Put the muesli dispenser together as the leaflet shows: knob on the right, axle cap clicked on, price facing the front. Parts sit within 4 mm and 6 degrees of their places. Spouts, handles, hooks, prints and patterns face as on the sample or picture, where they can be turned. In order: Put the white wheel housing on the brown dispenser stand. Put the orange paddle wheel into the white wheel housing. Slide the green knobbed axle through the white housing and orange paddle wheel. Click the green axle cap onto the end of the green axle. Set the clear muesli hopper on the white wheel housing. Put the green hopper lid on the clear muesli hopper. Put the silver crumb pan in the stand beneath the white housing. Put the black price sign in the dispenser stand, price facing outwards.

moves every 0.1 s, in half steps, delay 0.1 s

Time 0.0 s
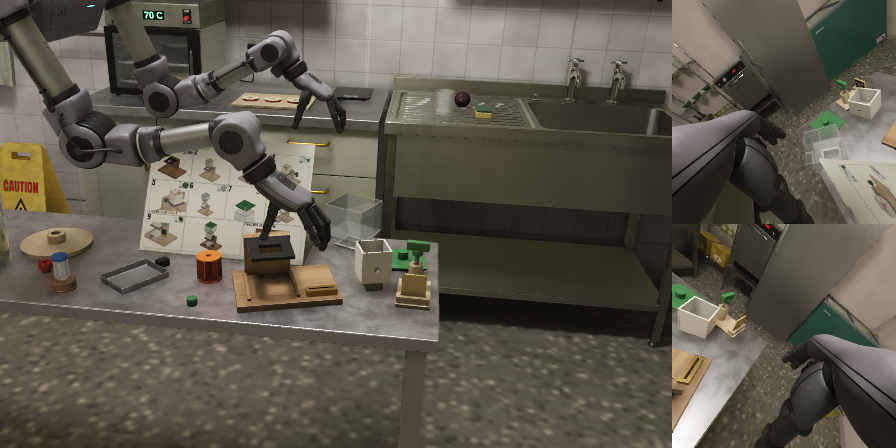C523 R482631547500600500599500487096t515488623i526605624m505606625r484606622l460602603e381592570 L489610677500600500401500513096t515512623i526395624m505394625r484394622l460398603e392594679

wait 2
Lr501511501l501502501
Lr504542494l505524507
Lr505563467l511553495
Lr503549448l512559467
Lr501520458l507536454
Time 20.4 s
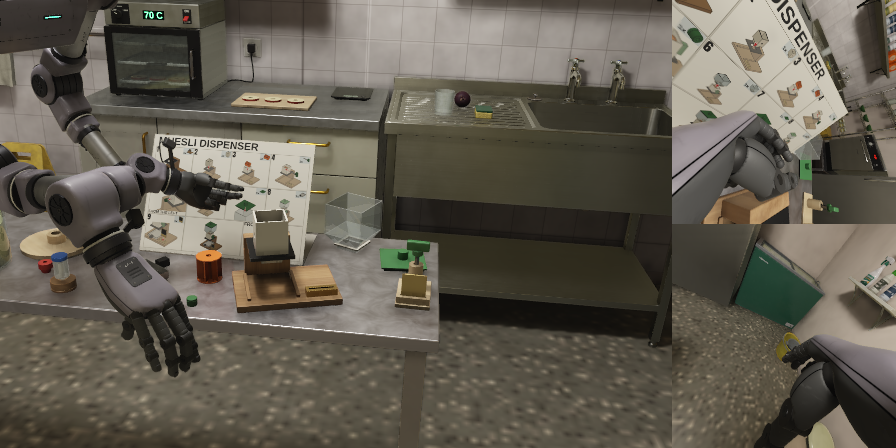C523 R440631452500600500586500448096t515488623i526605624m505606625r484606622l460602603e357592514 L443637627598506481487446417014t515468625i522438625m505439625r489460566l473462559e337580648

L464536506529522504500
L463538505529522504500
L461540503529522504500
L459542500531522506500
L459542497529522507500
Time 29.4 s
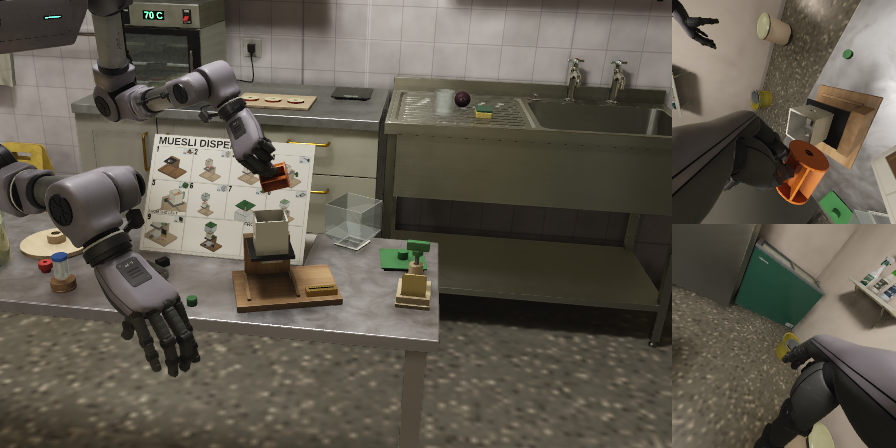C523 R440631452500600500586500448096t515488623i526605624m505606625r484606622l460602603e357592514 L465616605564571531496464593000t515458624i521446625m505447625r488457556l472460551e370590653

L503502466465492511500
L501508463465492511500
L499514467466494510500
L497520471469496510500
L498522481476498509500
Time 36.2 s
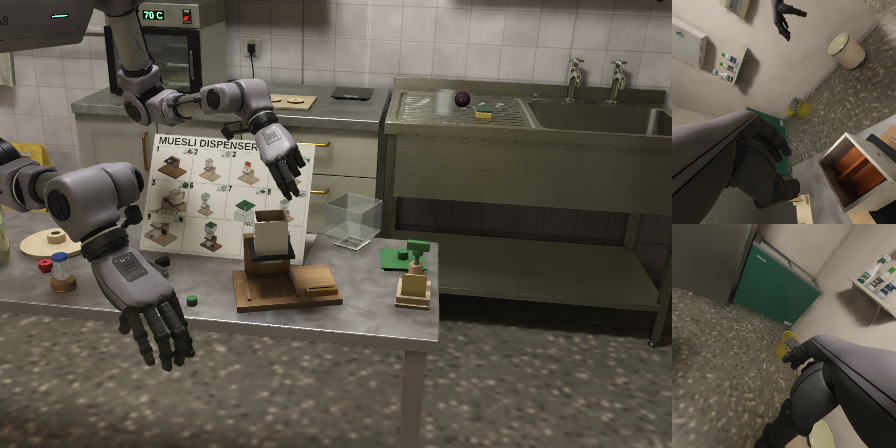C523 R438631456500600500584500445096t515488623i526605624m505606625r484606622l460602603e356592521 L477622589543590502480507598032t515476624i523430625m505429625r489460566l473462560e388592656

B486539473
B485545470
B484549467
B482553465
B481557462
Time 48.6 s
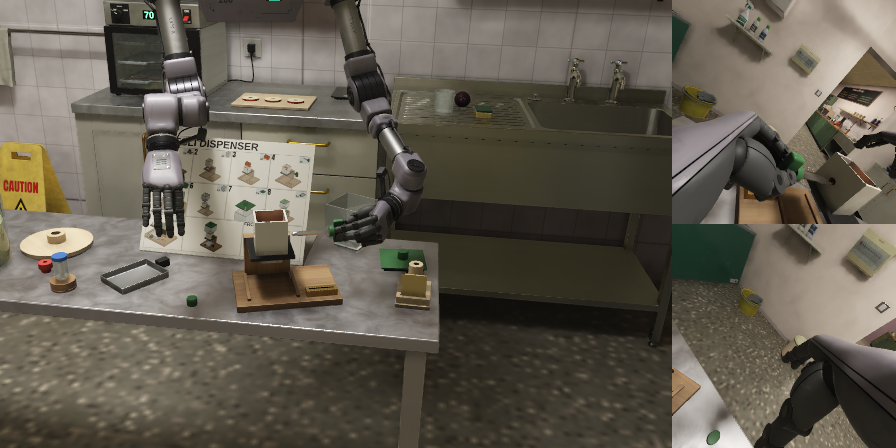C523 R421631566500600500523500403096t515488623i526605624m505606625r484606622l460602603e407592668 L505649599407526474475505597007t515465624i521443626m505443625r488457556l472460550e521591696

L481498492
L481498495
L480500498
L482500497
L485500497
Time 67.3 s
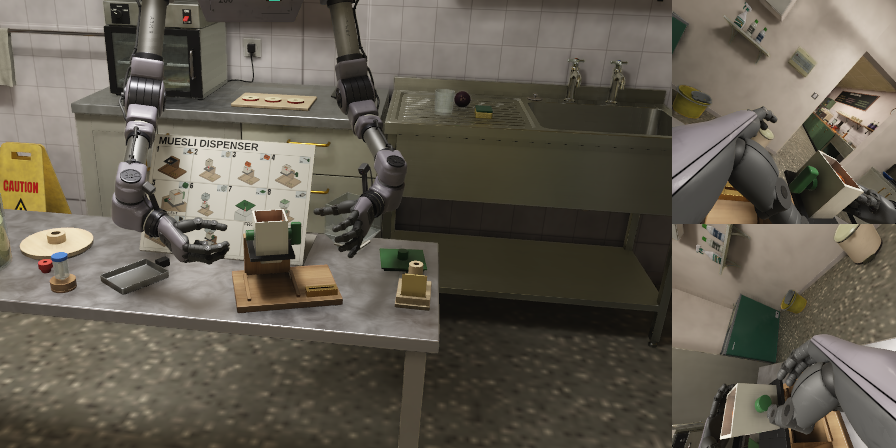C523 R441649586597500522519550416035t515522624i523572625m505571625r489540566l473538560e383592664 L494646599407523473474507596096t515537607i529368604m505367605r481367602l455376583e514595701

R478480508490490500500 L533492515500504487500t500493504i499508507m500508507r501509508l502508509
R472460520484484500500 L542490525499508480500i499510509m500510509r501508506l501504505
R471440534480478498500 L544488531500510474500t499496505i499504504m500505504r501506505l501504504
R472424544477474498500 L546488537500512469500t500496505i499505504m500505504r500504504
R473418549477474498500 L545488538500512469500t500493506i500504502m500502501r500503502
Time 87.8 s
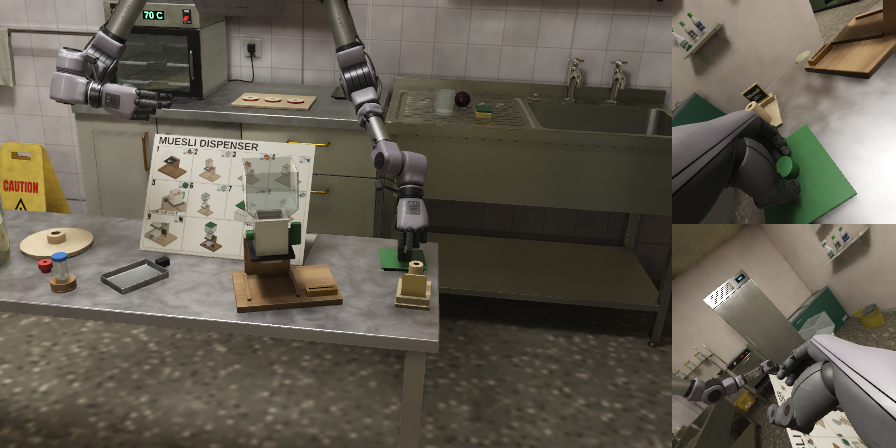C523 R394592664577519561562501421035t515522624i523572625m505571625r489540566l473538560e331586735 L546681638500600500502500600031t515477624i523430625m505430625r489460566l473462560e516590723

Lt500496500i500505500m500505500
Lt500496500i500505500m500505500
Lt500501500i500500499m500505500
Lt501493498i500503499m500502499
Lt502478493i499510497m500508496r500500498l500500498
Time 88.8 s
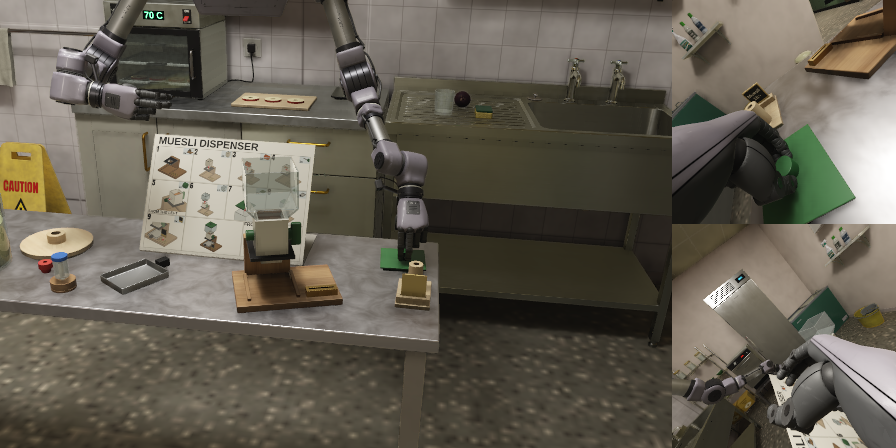C523 R394592664577519561562501421035t515522624i523572625m505571625r489540566l473538560e331586735 L546681638500600500502500600019t514471624i522436625m505437625r489460562l473462557e516590723

hold
L500488500t505473490i499515495r500499497l500500498
L500468500
L497446500498504501500t505471489m500513494r500499498l500499498
L492424496500512503500i499516494r500499499l500499498
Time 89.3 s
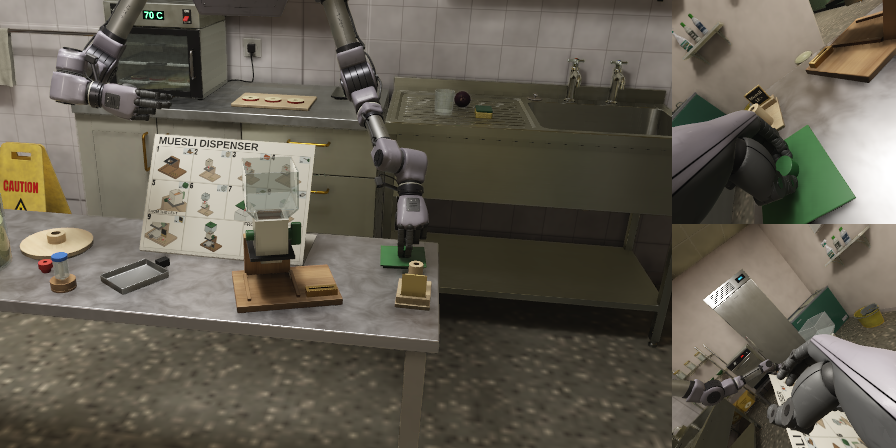C523 R394592664577519560562501421035t515522624i523572625m505571625r489540566l473538560e331586735 L546679638500600500502500600019t514471624i522437625m505437625r488459558l473462554e517591726

L481410490500518503500t505469487i499517493m500514493r500499499
L469404484498524504500t505466485i498519493m500516493r500499499l500499498
L457402479499528506500t505464484i498520492m500516492
L451404475499530506500t505465484l500499499
L447408471498530504500
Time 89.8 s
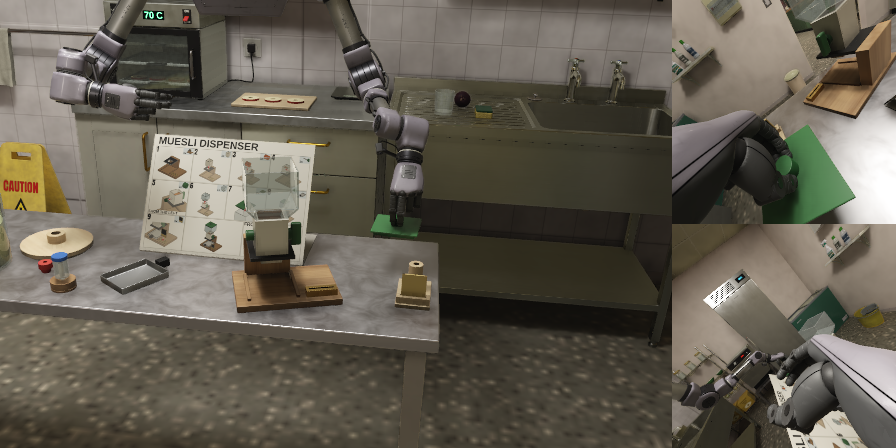C523 R394592664577519561562501421035t515522624i523572625m505571625r489540566l473538560e331585735 L539654635498600499519501598018t514470624i522436625m505437625r488457556l472461551e523590734

L443412469500532503500
L441414466500532503500
L435414463498532504500
L431420461498532504500
L433424459500534503500
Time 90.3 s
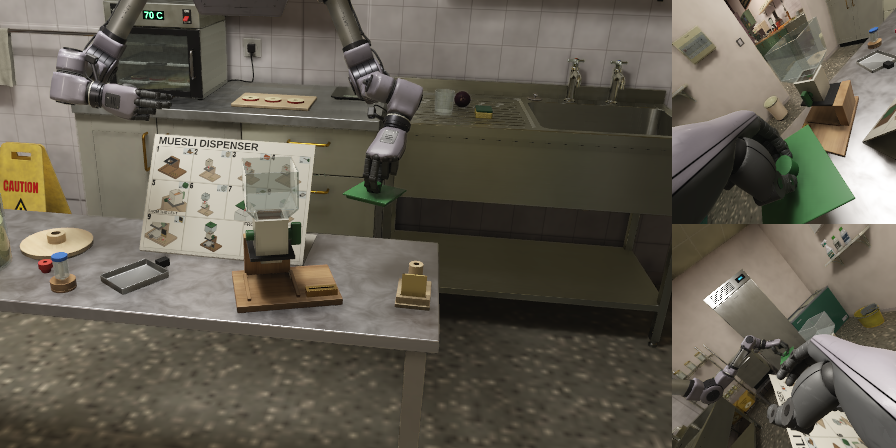C523 R394592664577519561562501421035t515522624i523572625m505571625r489540566l473538560e331586735 L525632627496600499544503590018t514470624i522436625m505437625r488457556l472460551e522589726

L429424458498534501500
L428430456498532501500
L425434456498532501500
L425438453499532498500
L421440451499532498500
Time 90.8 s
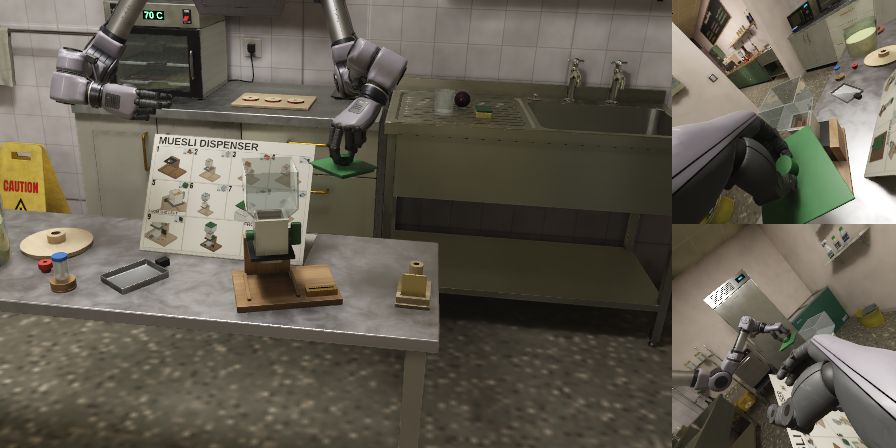C523 R394592664577519561562501421035t515522624i523572625m505571625r489540566l473538560e331586735 L504610615494600499571505570018t514470624i522436625m505437625r488457556l472460551e511584706

L418446451499532498500
L412452450500532497500
L410460447499532496500
L412474450499530496500t507466484
L418490454499528496500
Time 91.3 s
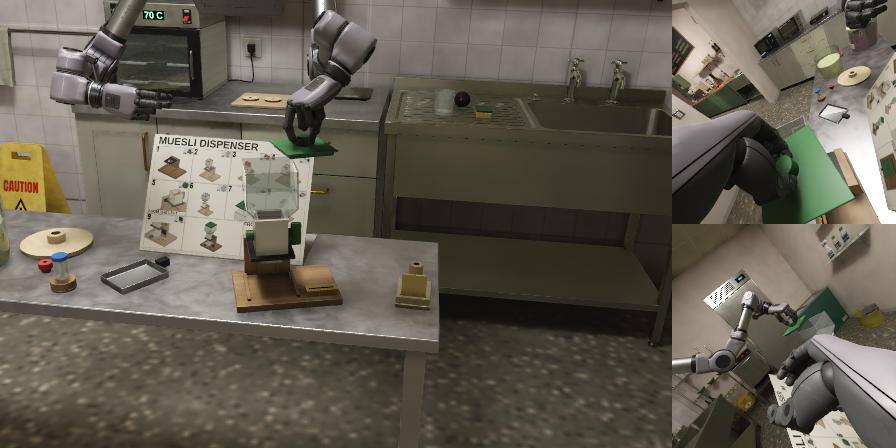C523 R394592664577519561562501421035t515522624i523572625m505571625r489540566l473538560e331586735 L481596600497600499589503545018t514470624i522436625m505437625r488457556l472460551e492570685

L432506465500524497500
L459522479500516497500
L480524491499510498500
L493512498
L499502498
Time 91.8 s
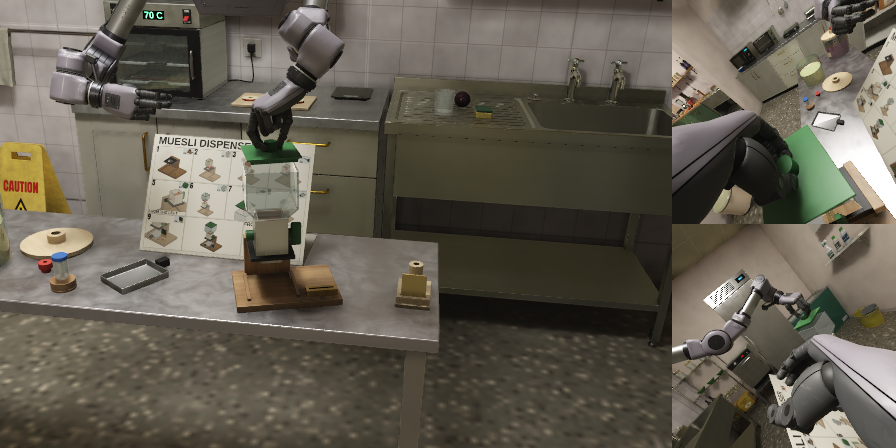C523 R394592664577519561562501421035t515522624i523572625m505571625r489540566l473538560e331586735 L467598593500600500596500527018t516470624i522436625m505437625r488457556l472460551e483557675

hold
hold
L500504497501502502500
L502508496503504503500t505466485i498521492
L502510496501504502500
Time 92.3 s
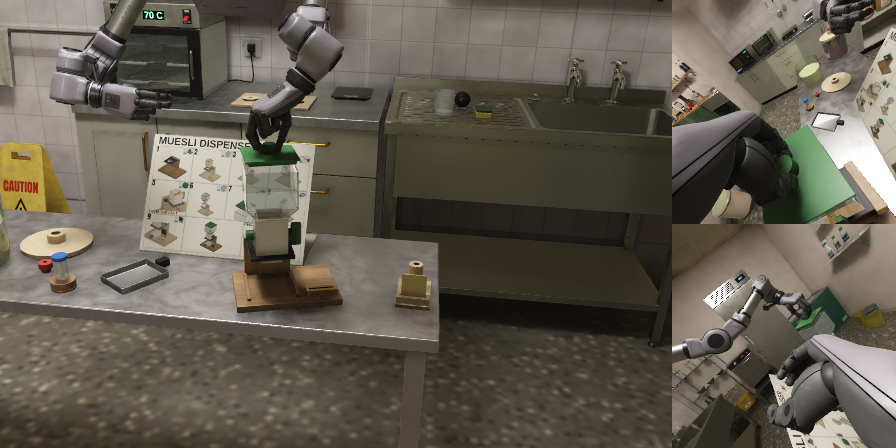C523 R394592664577519561562501421035t515522624i523572625m505571625r489540566l473538560e331586735 L466599592499600500597501526018t516470624i522436625m505437625r488457556l472460551e483556674

L502512499
L500514500501502502500
L500516500
L500516500500500500500
L500516500
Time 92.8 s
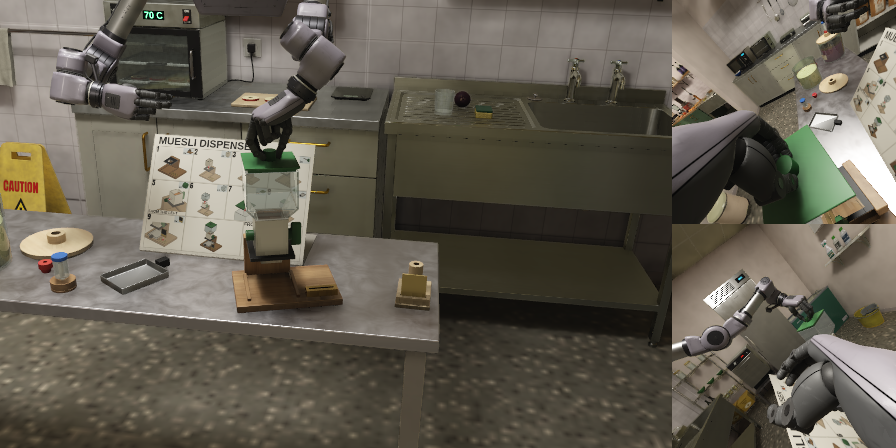C523 R394592664577519560562501421035t515522624i523572625m505571625r489540566l473538560e331586735 L467603592497600501597502523018t516470624i522436625m505437625r488457556l472460551e484553673

L500510500
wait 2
Lt503474490i499516494m500512495
Lt501491498i500506499m500504499
Lt500501500i500499500m500499500
hold
Li500499500
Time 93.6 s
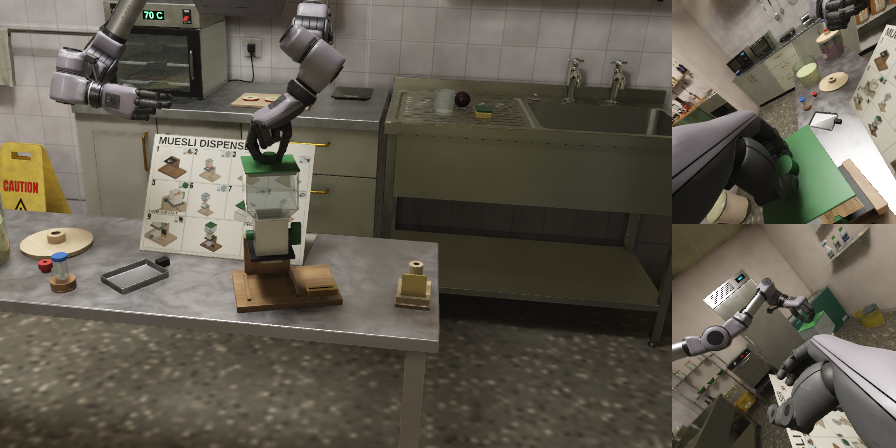C523 R394592664577519560562501421035t515522624i523572625m505571625r489540566l473538560e331586735 L466604591498600501597502523021t515472624i522435626m505436625r488457556l472460551e484553673

Lt500500499m500499500
Lt500502500i500498500m500497500
Lt500507500i501493500m500493500r500501503l500501502
Lt500510500i501490499m500490500r500501505l501502505
Lt500510501i501494500m500494501r500501505l500502506
Lt500508501i500498500m500498500r500501505l500501505
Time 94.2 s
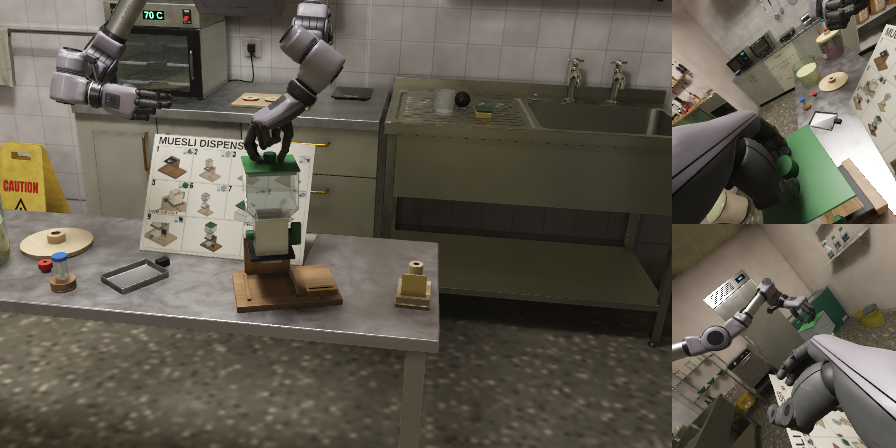C523 R394592664577519560562501421035t515522624i523572625m505571625r489540566l473538560e331586735 L467605592498600501597502523034t515477624i523428625m505429625r488458559l473461553e484553673

Li500501500r500501505l500500504
Lr500501504
L500490500t499501500m500499500
L500478500t500495500i500502500m500501500
L500468500t500486498i500505499m500505499r500500498l500500498
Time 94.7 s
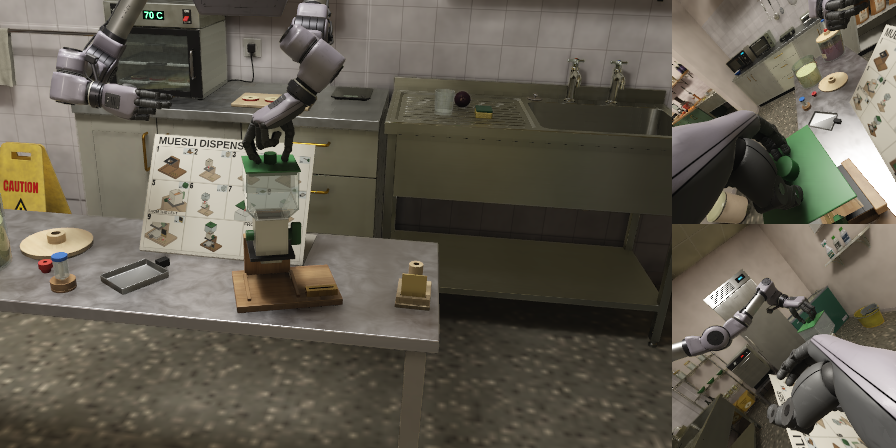C523 R394592664577519561562501421035t515522624i523572625m505571625r489540566l473538560e331586735 L467604592498600501597502523043t515484624i523426625m505427625r489460565l473462559e484553673

L500464500t501479496i499508499m500509498r500500497
L500468500t500502500i500498500m500498500r500500501l500500501
L502474499
L500486500m500494502
L500494500m500498501
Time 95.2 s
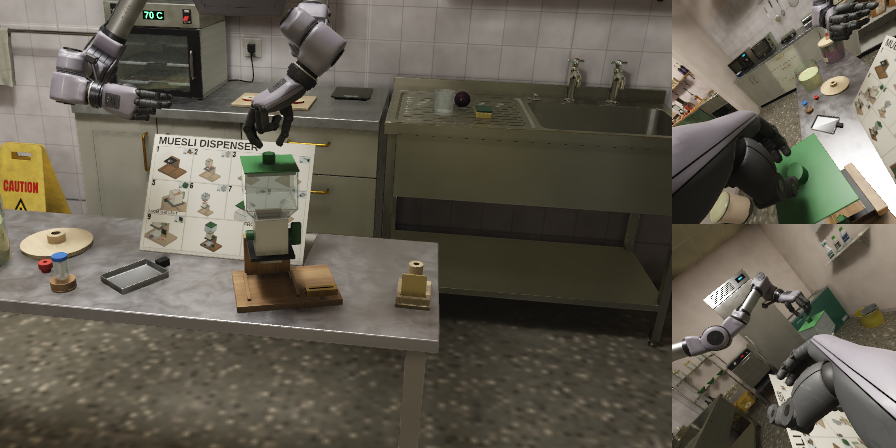C523 R394592664577519560562501421035t515522624i523572625m505571625r489540566l473538560e331586735 L467596592498600501597502523033t515476624i523428625m505428624r489460565l473462559e484553673

hold
hold
R500496500 L500496500
R500482500e500482500 L500482500e500480500
R500466500e500464500 L500466500e500462500
R499456498e500456500 L500456497e500454500
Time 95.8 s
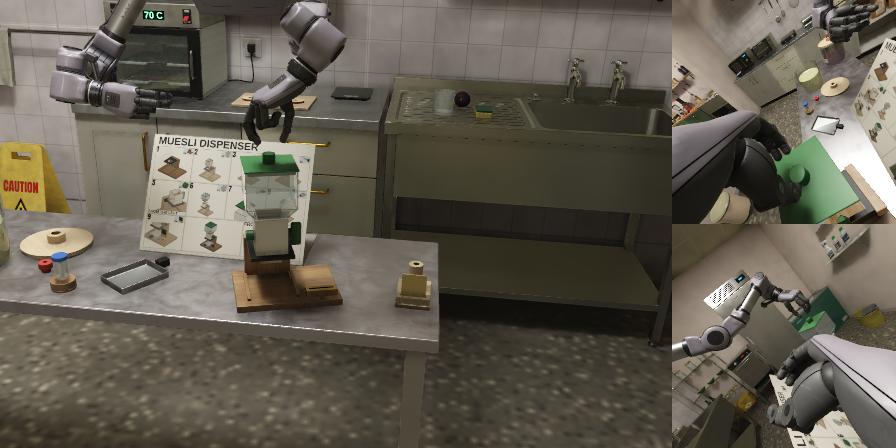C523 R394590664577519561562501421035t515522624i523572625m505571625r489540566l473538560e331584735 L467593592498600501597502523039t515480624i523426625m505426625r489460566l473462560e484552672

R500456500e498458501 L500456500e500456500
R500462500e503460500 L500462500e500458500
R500476500e503472500 L500476500e500470500
hold
hold
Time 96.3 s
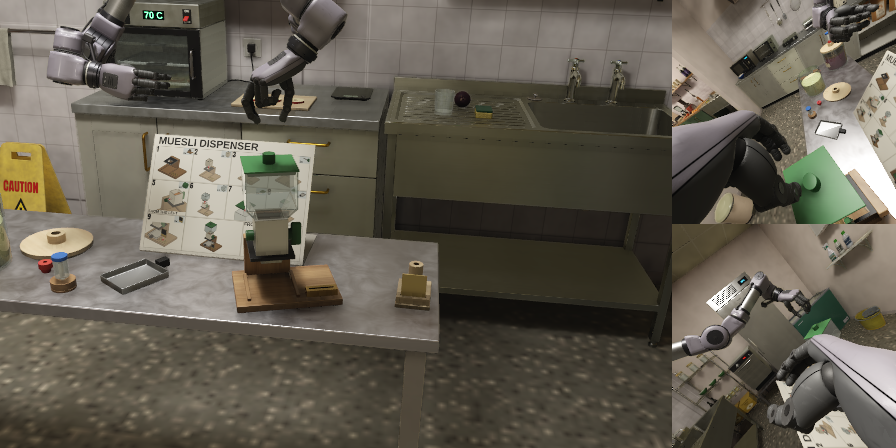C523 R393580664577520560562501421035t515522624i523572625m505571625r489540566l473538560e331573735 L467583591498600501597502523039t515480624i523426625m505426625r489460566l473462560e484540672

hold
hold
L500498500
B501500501
B502499506
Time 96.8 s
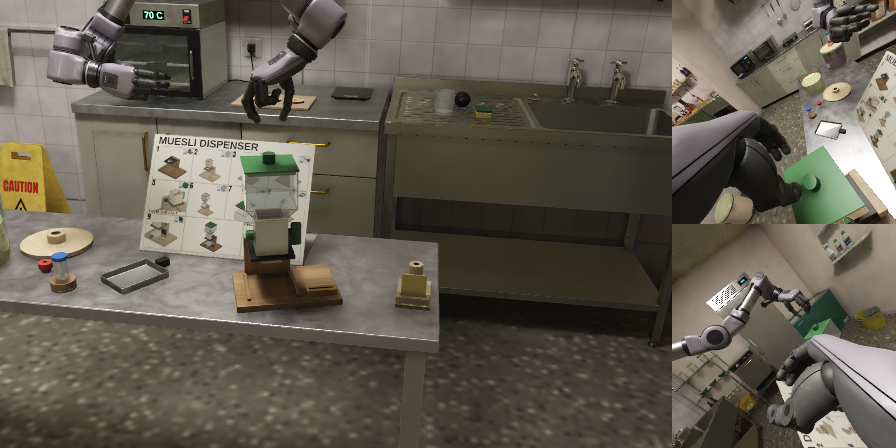C523 R394579664577519561562501421035t515522624i523572625m505571625r489540566l473538560e331573735 L467583591498600501597502523039t515480624i523426625m505426625r489460566l473462560e484541672

B504498513
B506496520
B508495526
B510494532
B512493539
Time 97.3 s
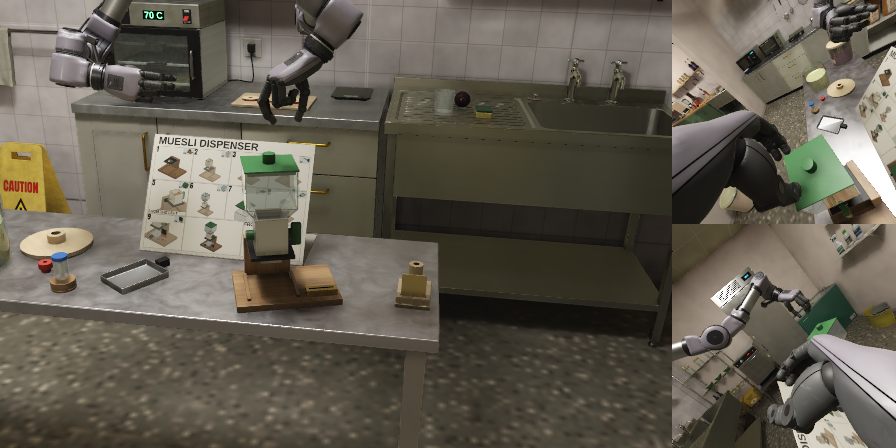C523 R398579658573519566567501426035t515522624i523572625m505571625r489540566l473538560e331573726 L476583591497600501595502530039t515480624i523426625m505426625r489460566l473462560e487541673

B514492546
B516491552
B517490557
B519490561
B520489566
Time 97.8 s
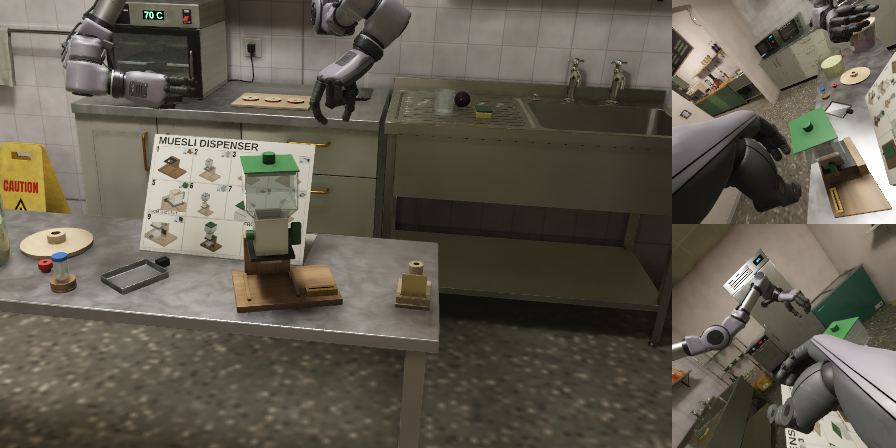C523 R414579645559519578580501440035t515522624i523572625m505571625r489540566l473538560e334573701 L503583594497600500588502548039t515480624i523426625m505426625r489460566l473462560e497541676

B522488570
B523487575
B524487577
B525487580
B526487582
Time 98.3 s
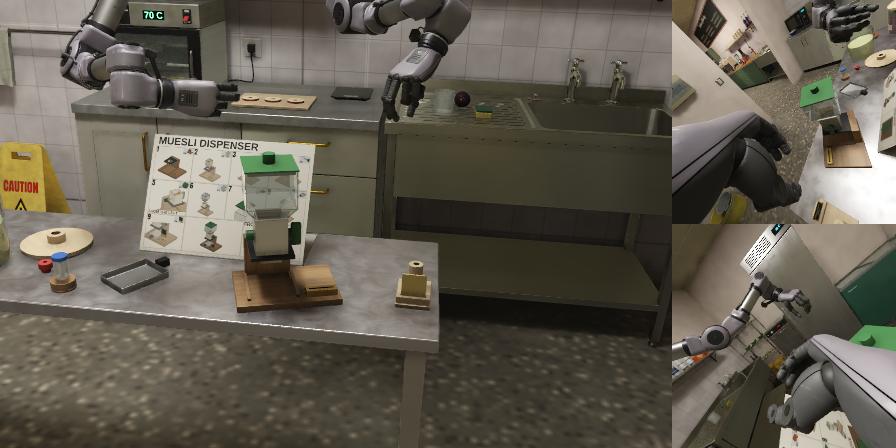C523 R437579632538519591592501461035t515522624i523572625m505571625r489540566l473538560e348573664 L536583605497600500573502568039t515480624i523426625m505426625r489460566l473462560e511541684

B525487582
B525486582
B526486584
B527486585
B526486582
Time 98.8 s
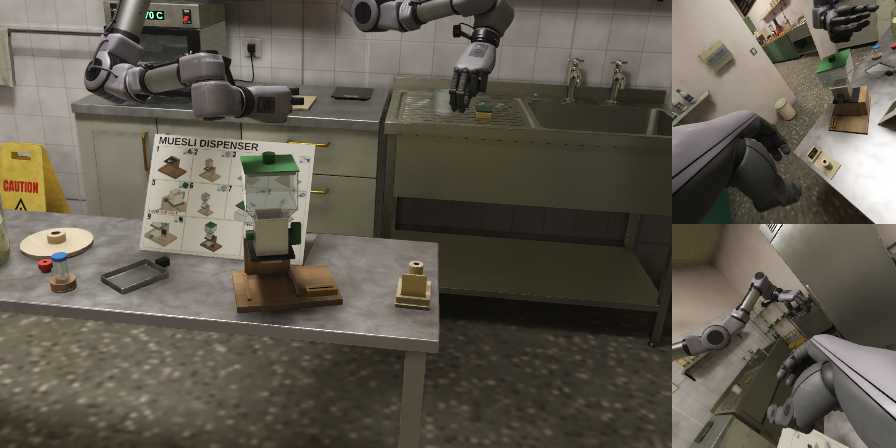C523 R470579625507519598600501492035t515522624i523572625m505571625r489540566l473538560e376573627 L572583630497600499548502587039t515480624i523426625m505426625r489460566l473462560e524541698

B525486582
B524487579
B524487578
B523488573
B522488570
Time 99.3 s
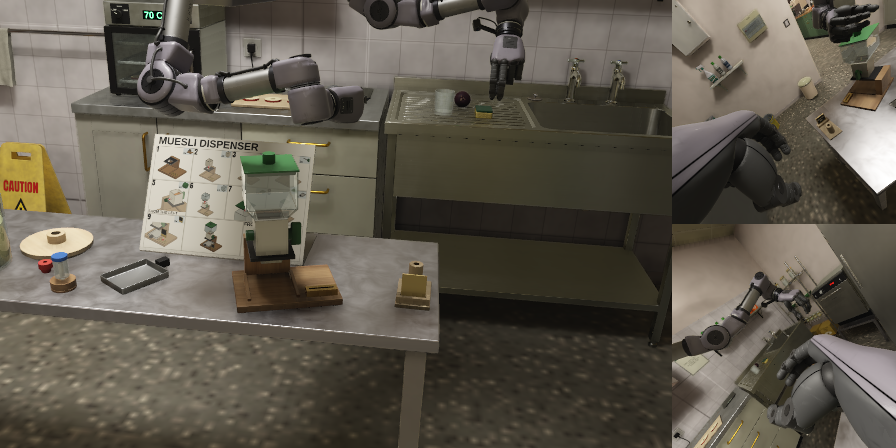C523 R502579628478519596597501523035t515522624i523572625m505571625r489540566l473538560e411573602 L599583664498600498520502598039t515480624i523426625m505426625r489460566l473462560e532541714

B521489567
B519490561
B517490555
B515491550
B513492545
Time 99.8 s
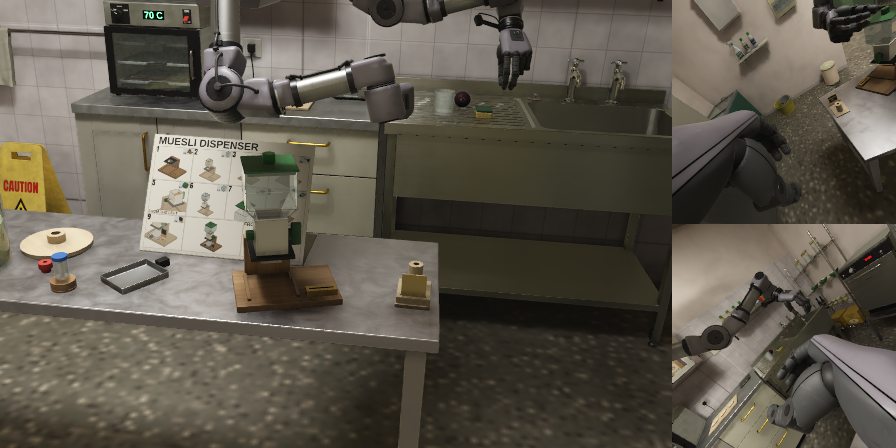C523 R528579639454519586588501547035t515522624i523572625m505571625r489540566l473538560e445573590 L612583698498600498494502600039t515480624i523426625m505426625r489460566l473462560e535541728

B512493539
B510494532
B508496526
B505497519
R498500501 B503498512
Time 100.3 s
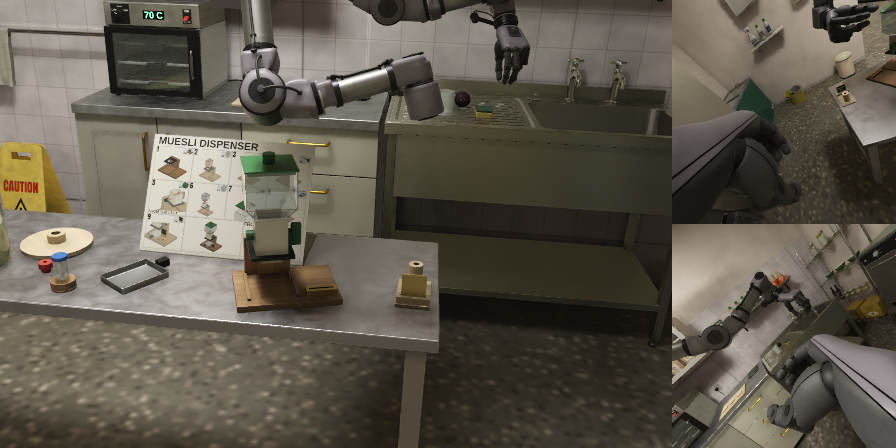C523 R539579646443519580581501558035t515522624i523572625m505571625r489540566l473538560e465573587 L615583716499600497481502598039t515480624i523426625m505426625r489460566l473462560e535541736

hold
hold
hold
R482510497498496494500t500498500i500502500m500502500
R459520495494492487500
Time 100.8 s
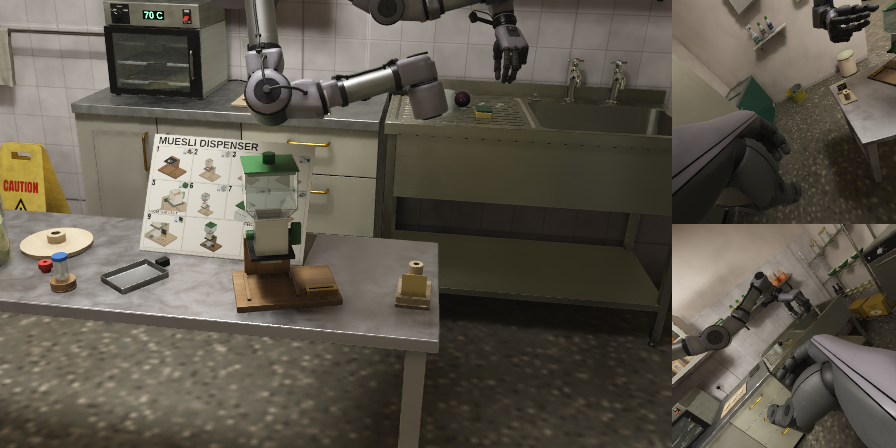C523 R540579647442520579581500559035t515522624i523572625m505572625r489540566l473538560e467573587 L615583718499600498480502598039t515480624i523426625m505426625r489460566l473462560e535541738

R436530491492490481500
R419536489491486476500
R410540491490482475500
R407542494487480475500
R406542492486478473500
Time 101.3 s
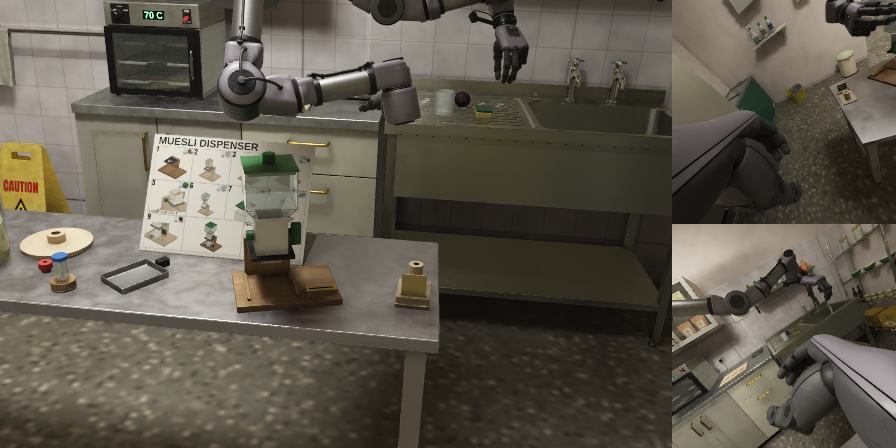C523 R520590645438538569571490569038t515520624i523574625m505573625r489540566l473538560e455569580 L615583718499600498480502598039t515480624i523426625m505426625r489460566l473462560e535541738

R407542494488476473500
R409540497490474475500
R411540498488474476500
R415540497488474476500
R413540499488472476500
